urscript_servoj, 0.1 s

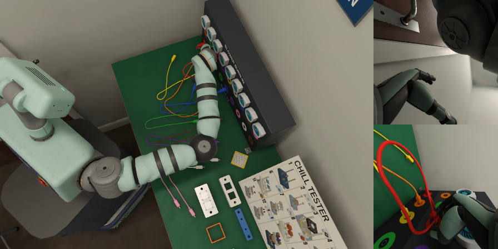R joints 89 57 -59 82 82 -60 -7, 726 -188 933, 51 -30 -80, 51 86 0, 3, tips 15 28 91, 15 48 93, 5 38 52. L joints -30 23 -18 144 0 79 27, 237 231 1001, 48 -50 72, -5 -83 -55, 81, tips 13 10 103, 18 -89 104, 3 -90 105. Torso joints 138. Base. Camera 187 -480 1875, 24 20 -95, 63 -78 0
servoj([1.5601, 1.0033, -1.0214, 1.4276, 1.4334, -1.0498, -0.1142]) # right
rq_move(246) # right
set_thumb([0.015, 0.028, 0.091]) # right
set_index([0.015, 0.048, 0.093]) # right
set_middle([0.005, 0.038, 0.052]) # right
servoj([-0.5224, 0.4091, -0.3126, 2.5073, -0.0002, 1.3874, 0.4795]) # left
rq_move(0) # left
set_thumb([0.013, 0.010, 0.103]) # left
set_index([0.018, -0.089, 0.104]) # left
set_middle([0.003, -0.090, 0.105]) # left
set_torso([0.138])
set_base([0.000, 0.000, 0.0000])

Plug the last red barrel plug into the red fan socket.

servoj([1.5565, 0.9949, -1.0163, 1.3815, 1.4461, -1.0348, -0.1623]) # right
rq_move(255) # right
set_thumb([0.017, 0.051, 0.075]) # right
set_index([0.021, 0.025, 0.074]) # right
servoj([-0.5190, 0.4078, -0.3147, 2.5071, 0.0004, 1.3827, 0.4785]) # left
